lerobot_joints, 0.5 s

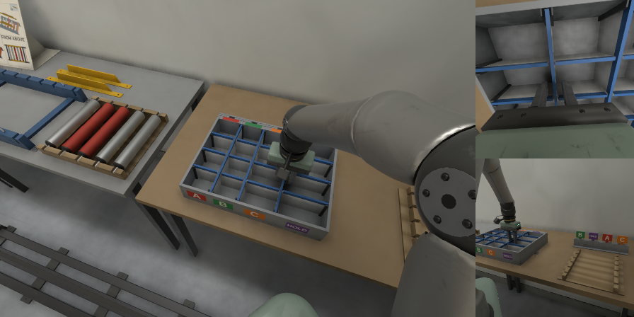R joints -54 28 9 105 -6 47 28, 279 441 62, 0 0 -100, -63 78 0, 28. Torso joints 438. Base. Camera -28 212 635, 32 50 -80, 84 -54 0
{"j1.pos": -54.1, "j2.pos": 27.9, "j3.pos": 9.5, "j4.pos": 105.0, "j5.pos": -6.2, "j6.pos": 47.3, "j7.pos": 27.9, "grip.pos": 26, "t1.pos": 438.3, "forward.pos": 0.0, "left.pos": 0.0, "turn_left.pos": 0.0}

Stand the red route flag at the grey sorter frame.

{"j1.pos": -49.2, "j2.pos": 21.7, "j3.pos": 9.1, "j4.pos": 104.3, "j5.pos": -5.7, "j6.pos": 51.3, "j7.pos": 22.3, "grip.pos": 59, "t1.pos": 438.3, "forward.pos": 0.1, "left.pos": 0.0, "turn_left.pos": 0.0}
